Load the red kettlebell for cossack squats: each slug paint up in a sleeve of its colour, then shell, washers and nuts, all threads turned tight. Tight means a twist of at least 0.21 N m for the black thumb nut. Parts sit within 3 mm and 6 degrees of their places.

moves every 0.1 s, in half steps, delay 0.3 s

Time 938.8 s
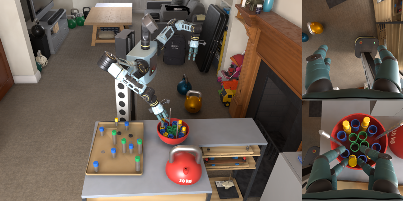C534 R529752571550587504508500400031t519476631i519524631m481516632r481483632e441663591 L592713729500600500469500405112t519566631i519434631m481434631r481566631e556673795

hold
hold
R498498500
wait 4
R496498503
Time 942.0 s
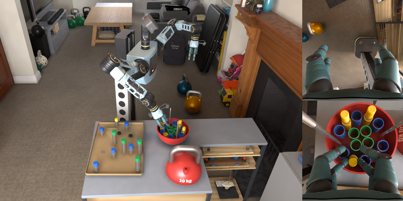C534 R528761571550587504508500400030t519477631i519524631m481519632r481482632e445664586 L592713729500600500469500405112t519566631i519434631m481434631r481566631e556673795

Rm500498500
hold
Rm500505499r500495499
R500498500m500505499r500496499
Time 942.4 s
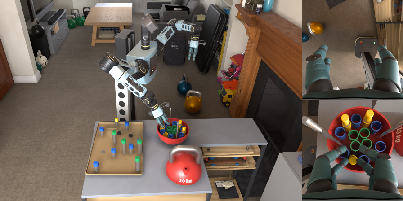C534 R528757571550587504508500400027t519479631i519522631m481518632r481482632e443663588 L592713730500600500469500405112t519566631i519434631m481434631r481566631e556673795

hold
hold
hold
R498492500e502490502 L498492500e500492500
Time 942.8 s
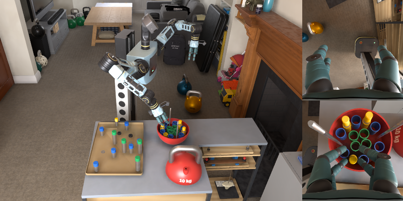C534 R529756571550587504508500400027t519479631i519522631m481521631r481479632e443663589 L592713729500600500469500405112t519566631i519434631m481434631r481566631e556673795

R498478500e502476502 L498478500e500478500
R498460500e498460502 L498460500e500462500
R498442500e495450505 L498442502e500450500
R498434502e493446507 L498436502e500444500
R498436502e495446505 L498438502e500444500
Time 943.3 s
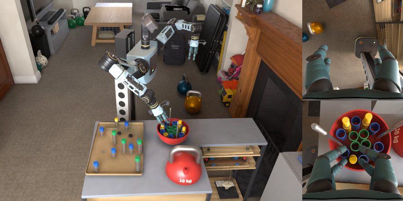C534 R529754571550587504508500400027t519479631i519522631m481522631r481478631e443660589 L592710729500600500469500405112t519566631i519434631m481434631r481566631e556671795

R498442502e498446502 L498442500e500444500
R498446500e500446500 L498444500e500446500
R498446500e500446500 L498446500e500446500
R498448500e500446498 L498446502e500448500
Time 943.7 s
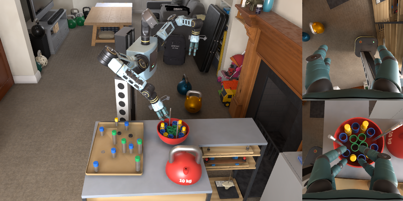C534 R529745571550587504508500400027t519479631i519522631m481522631r481478631e442654590 L592701730500600500469500405112t519566631i519434631m481434631r481566631e556664795

R498446500e500446498 L498446502e500446502
R498444500e500444498 L496444503e500444500
R498444500e502442500 L496444501e500444500
R498450502e504444497 L498452500e500446502
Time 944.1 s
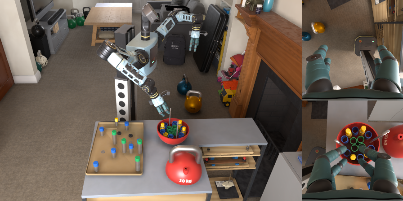C534 R528736571550587504508500400027t519479631i519522631m481522631r481478631e442645590 L592693729500600500469500405112t519566631i519434631m481434631r481566631e556655795

R498464502e507454493 L498466500e500458502
hold
hold
R498498500
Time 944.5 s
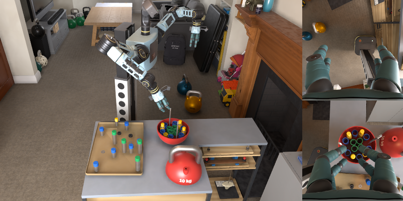C534 R528728571550587504508500400027t519479631i519522631m481522631r481478631e442636590 L592684729500600500469500405112t519566631i519434631m481434631r481566631e556646795

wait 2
R473506487500494500500t500497500i500502500m500502500r500498500
R448516473500488500500
R414526455500482500500
R391534443500476500500
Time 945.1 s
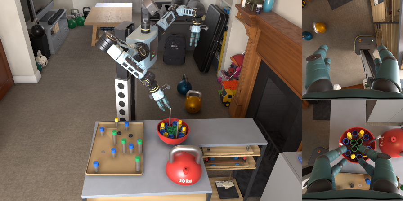C534 R528726571550587504508500400027t519479631i519522631m481522631r481478631e443633589 L592683729500600500469500405112t519566631i519434631m481434631r481566631e556643795

R378540438500472500500
R372542437500470500500
R370544437500470500500
R369544442500470500500
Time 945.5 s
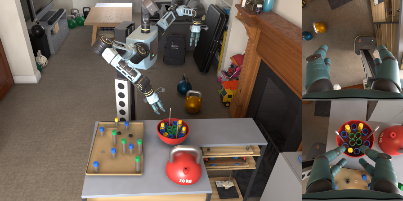C534 R515730564549587509518500402031t519476631i519524631m481524631r481476631e432642593 L592683729500600500469500405112t519566631i519434631m481434631r481566631e556643795

R365548454498468502500
R365552473498464502500
R366556503498462502500
R374556534498460502500
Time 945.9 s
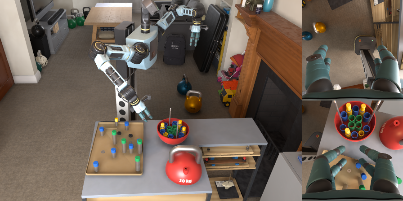C534 R495738554548586517534500406032t519476631i519524631m481524631r481476631e427651595 L592683729500600500469500405112t519566631i519434631m481434631r481566631e556643795

R389554570500462502500
R404552596500462502500e483490538
R422548617500466502500e494462532
R435544627500468502500e506444519
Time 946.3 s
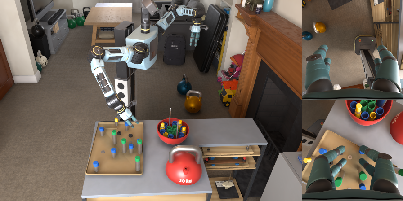C534 R477745554544586525550499414032t519476631i519524631m481524631r481476631e424656597 L592683729500600500469500405112t519566631i519434631m481434631r481566631e556643795

R442540631500470502500e516438507
R446540634500470502500e524438496
R446540634500470500500e528448485
R447540630500472502500e523464483
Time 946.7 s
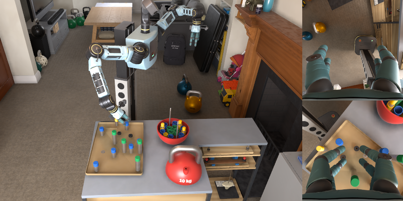C534 R463754570538586533566499425032t519476631i519524631m481524631r481476631e422652603 L592683729500600500469500405112t519566631i519434631m481434631r481566631e556643795

R457542608500478502500e513490483
R468542579500484502500e503510485
R482532544
R492518520502494500500
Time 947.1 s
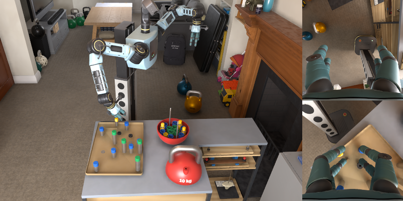C534 R454761592533587538577499437032t519476631i519524631m481524631r481476631e426644602 L592683729500600500469500405112t519566631i519434631m481434631r481566631e556643795

hold
hold
hold
hold
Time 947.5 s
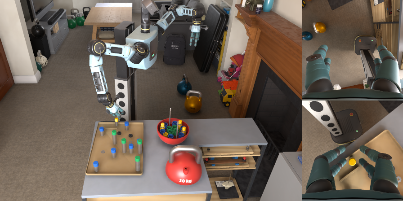C534 R450766602530586541582499442032t519476631i519524631m481524631r481476631e426646600 L592683729500600500469500405112t519566631i519434631m481434631r481566631e556643795

hold
hold
R500500500
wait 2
R497514496
R495526493
R497536493
R497534494
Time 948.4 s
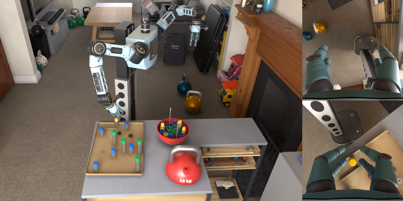C534 R450766602529586541582499443032t519476631i519524631m481524631r481476631e426646600 L592683729500600500469500405112t519566631i519434631m481434631r481566631e556643795

R500524498
hold
hold
hold
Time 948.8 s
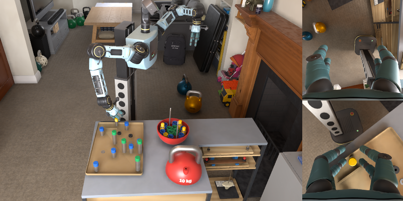C534 R450772601529586541582499443032t519476631i519524631m481524631r481476631e425651598 L592683729500600500469500405112t519566631i519434631m481434631r481566631e556643795

hold
Rm500491500r500509500
hold
hold
hold
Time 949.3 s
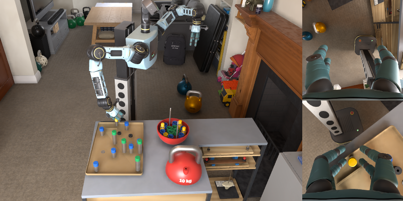C534 R450773601529586541582499443032t519476631i519524631m481524631r481476631e425652598 L592683729500600500469500405112t519566631i519434631m481434631r481566631e556643795

Rm500496500r500506499
Rm500494499r500508498
Rm500492498r500510497
Rm500490497r500511496
Rm500489496
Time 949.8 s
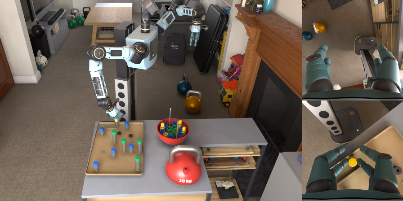C534 R450773601529586541582499443032t519476631i519524631m481517632r481483632e425652598 L592683729500600500469500405112t519566631i519434631m481434631r481566631e556643795

Rm500488495
hold
hold
R506484489
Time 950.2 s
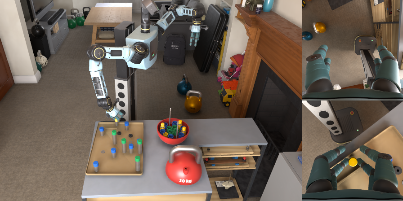C534 R450773601529586541582499443032t519476631i519524631m481517632r481484632e425652598 L592683729500600500469500405112t519566631i519434631m481434631r481566631e556643795

R516468475500504500500
R532458443500506500500
R549460413500510500500
R559464391500512500500
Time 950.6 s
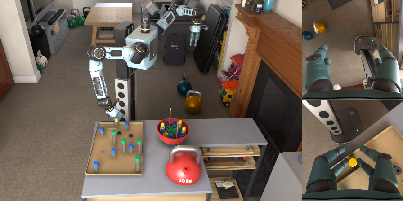C534 R450772601529586541582499443032t519476631i519524631m481517631r481483632e425652597 L592683729500600500469500405112t519566631i519434631m481434631r481566631e556643795

R565468382500514500500
R569468379500514500500
R573468380498514500500
R580468387498514498500
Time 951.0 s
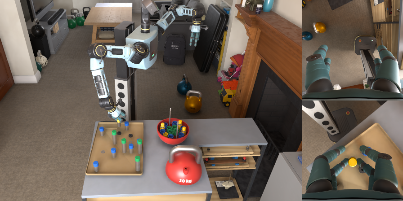C534 R456766589531586540580500439032t519476631i519524631m481517631r481483632e428649595 L592683730500600500469500405112t519566631i519434631m481434631r481566631e556643795

R590466395498514498500e525522463
R601466410498516498500e526522465
R612464426498516498500
R622464446498516498500
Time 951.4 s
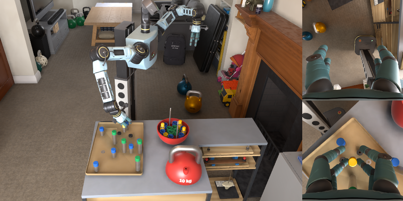C534 R468761570533586538575501434032t519476631i519524631m481516631r481483632e432650588 L592683729500600500469500405112t519566631i519434631m481434631r481566631e556643795

R630464465500516498500
R635464482500514500500
R638466496500514500500
R640466506498514498500
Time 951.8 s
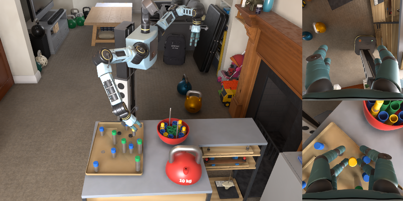C534 R488755555537587534568500427032t519476631i519524631m481516631r481483632e439653581 L592683729500600500469500405112t519566631i519434631m481434631r481566631e556643795

R638468510500514498500
R637466513500514498500
R631470514500512498500
R604492511500510498500
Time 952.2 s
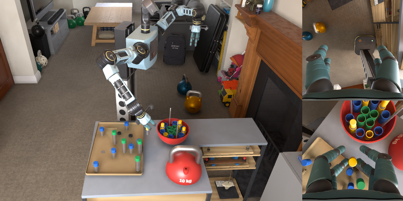C534 R507751554538587532563500423032t519476631i519524631m481516631r481483632e443654577 L592683729500600500469500405112t519566631i519434631m481434631r481566631e556643795

R569514507
R533524504500504498500
R513520502
hold
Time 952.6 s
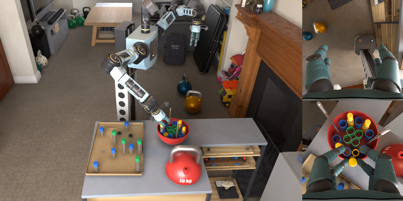C534 R530747555541587529558500418032t519476631i519524631m481516631r481483632e452658571 L592683729500600500469500405112t519566631i519434631m481434631r481566631e556643795

R498504502
hold
hold
hold
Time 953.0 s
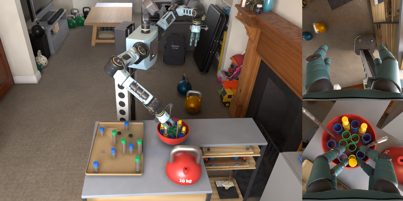C534 R533750555542586529557500418032t519476631i519524631m481516631r481483632e454660570 L592683729500600500469500405112t519566631i519434631m481434631r481566631e556643795

hold
hold
hold
R496496503
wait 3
R498500502
R496504503
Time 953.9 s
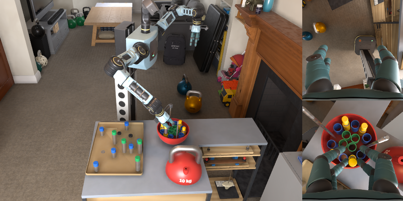C534 R533751556542586528557500418032t519476631i519524631m481516631r481483632e454660570 L592683729500600500469500405112t519566631i519434631m481434631r481566631e556643795

R497506505
R496506503
hold
hold
hold
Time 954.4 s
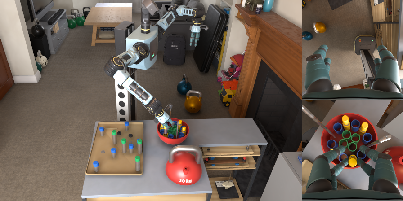C534 R532751556542586528557500418032t519476631i519524631m481516631r481483632e454660570 L592683729500600500469500405112t519566631i519434631m481434631r481566631e556643795

hold
R500502502
R500508502
R500514502
R498520500
R498526500
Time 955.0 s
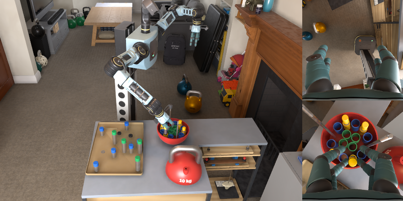C534 R532752556542586528557500418032t519476631i519524631m481516631r481483632e454660569 L592683729500600500469500405112t519566631i519434631m481434631r481566631e556643795

R498530500
R498534502
R498534502
R498524502
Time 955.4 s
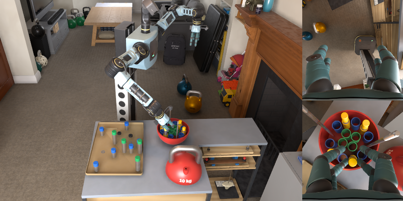C534 R532755556542586529557500418032t519476631i519524631m481516631r481483632e455662569 L592683729500600500469500405112t519566631i519434631m481434631r481566631e556643795

hold
hold
hold
Rm500499500r500501500
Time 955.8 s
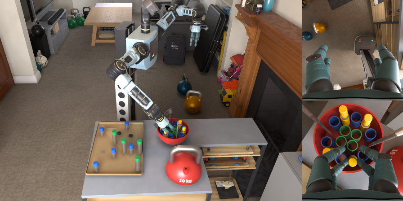C534 R533761556542586529557500418032t519476631i519524631m481516631r481483632e457664568 L592683729500600500469500405112t519566631i519434631m481434631r481566631e556643795

Rm500500501r500500499
Rt500498500i500502500m500502500r500498500
Rt500495500i500505500m500503500r500496500
Rt500497500i500503500m500504499r500496500
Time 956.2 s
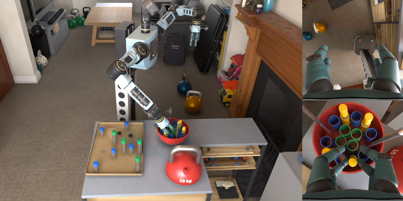C534 R532761556542586528557500418032t519476631i519524631m481517632r481483632e458664567 L592683729500600500469500405112t519566631i519434631m481434631r481566631e556643795

Rt500499500
Rm500507500r500492500
Rm500506500
Rr500495499
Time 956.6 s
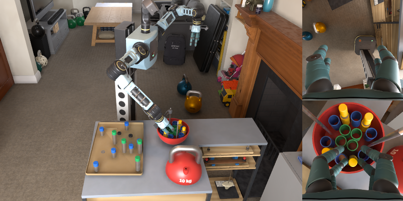C534 R532761556542586528557500418038t519472631i519527631m481520632r481480632e458664567 L592683729500600500469500405112t519566631i519434631m481434631r481566631e556643795

hold
R498484500
R498458500
R484440499500490500500
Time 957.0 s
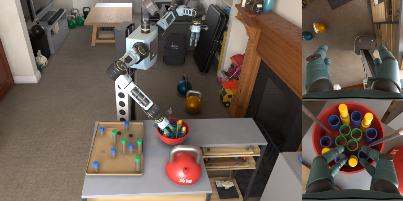C534 R532761556542586528557500418038t519473631i519527631m481526631r481473632e458664567 L592683729500600500469500405112t519566631i519434631m481434631r481566631e556643795

R456436496500470500500
R423458490498446500500
R393492484498424500500
R376522479498412502500
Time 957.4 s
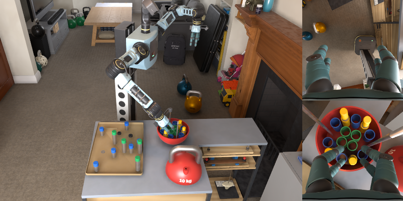C534 R531755556541586529559500419038t519473631i519527631m481527631r481473631e454661569 L592683729500600500469500405112t519566631i519434631m481434631r481566631e556643795

R368540478500406502500
R365546477500404502500
R363546477498404502500
R378546480498416502500
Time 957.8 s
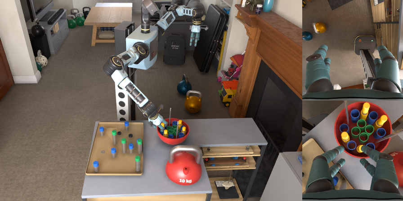C534 R515754553527587541585499448038t519473631i519527631m481527631r481473631e453661570 L592683729500600500469500405112t519566631i519434631m481434631r481566631e556643795

R406548485498434502500
R439542491498458502500
R467528496
R485514499498490500500
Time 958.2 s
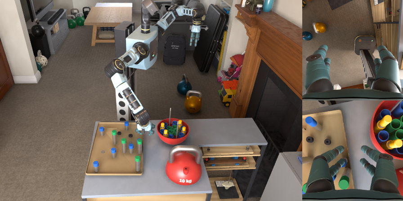C534 R494761550504587548600499495038t519473631i519527631m481527631r481473631e456664568 L592683729500600500469500405112t519566631i519434631m481434631r481566631e556643795

R494504501500496500500
hold
hold
R498512500
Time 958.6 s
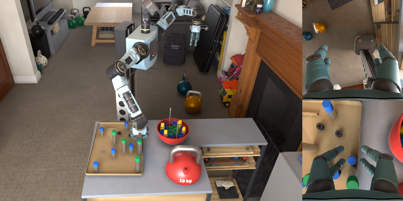C534 R488766549497588548600499508038t519473631i519527631m481527631r481473631e457665568 L592683729500600500469500405112t519566631i519434631m481434631r481566631e556643795

R498524500
R498534500
R498536500
R498526500
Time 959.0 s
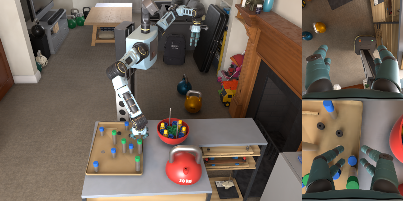C534 R488767549496587548600499509038t519473631i519527631m481527631r481473631e458667567 L592683729500600500469500405112t519566631i519434631m481434631r481566631e556643795

hold
hold
R498500502
hold
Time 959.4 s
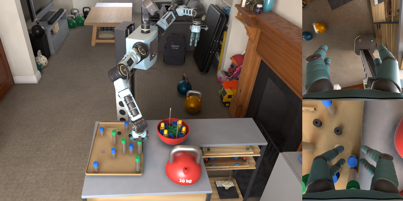C534 R488772548496587549600499509038t519473631i519527631m481527631r481473631e461669566 L592683729500600500469500405112t519566631i519434631m481434631r481566631e556643795

hold
Rm500491500r500509500
hold
hold
hold
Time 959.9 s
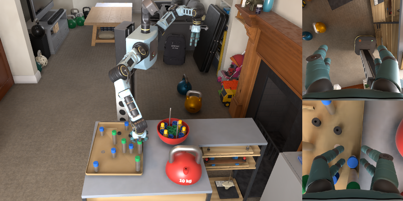C534 R488773548496587548600499509038t519473631i519527631m481527631r481473631e461669566 L592683729500600500469500405112t519566631i519434631m481434631r481566631e556643795

Rm500494499r500504500
Rm500492498r500507500
Rm500490497r500509500
Rm500489496r500510499
Rr500511497
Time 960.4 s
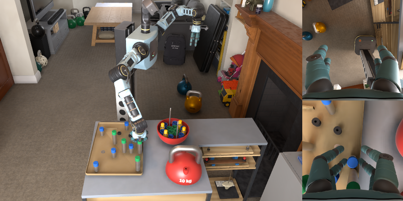C534 R488772548496587548600499509038t519473631i519527631m481521632r481479631e461669566 L592683729500600500469500405112t519566631i519434631m481434631r481566631e556643795

Rm500488496
hold
hold
R498480502
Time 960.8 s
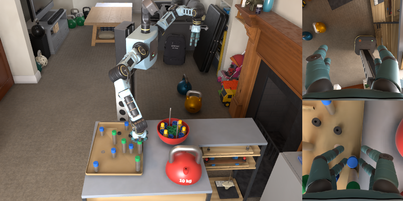C534 R488772548496587548600499509038t519473631i519527631m481520632r481480633e461669566 L592683729500600500469500405112t519566631i519434631m481434631r481566631e556643795

R498464502
R498462500
hold
R498486502
hold
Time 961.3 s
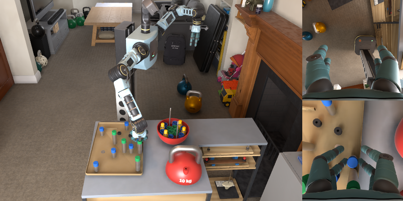C534 R488771548496587548600500509038t519473631i519527631m481520632r481481633e460668567 L592683729500600500469500405112t519566631i519434631m481434631r481566631e556643795

hold
hold
R498492502 L499496504
R498482502e498488500 L499486504e500486500
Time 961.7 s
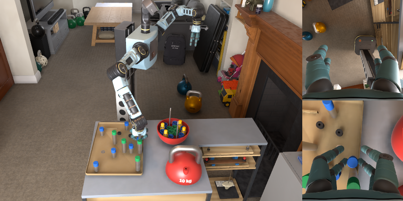C534 R488768548496587549600499509038t519473631i519527631m481520632r481481633e458666567 L592683729500600500469500405112t519566631i519434631m481434631r481566631e556643795

R500468502e498472500 L499470504e500470500
R500450502e498454500 L498452502e500452500
R500436502e496442501 L498438502e500442498
R498432502e494438503 L498434502e500440498
R498434502e496440503 L499438504e500442498
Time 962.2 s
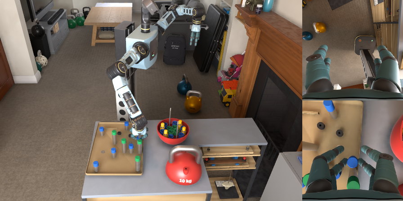C534 R488765548496587548600499509038t519473631i519527631m481520632r481481633e458663567 L592680729500600500469500405112t519566631i519434631m481434631r481566631e556640795

R498440502e498444500 L499442504e500446500
R498442502e500446500 L499446504e500446500
R498444502e500446500 L499446504e500446500
R498444500e500446500 L499446504e500446500
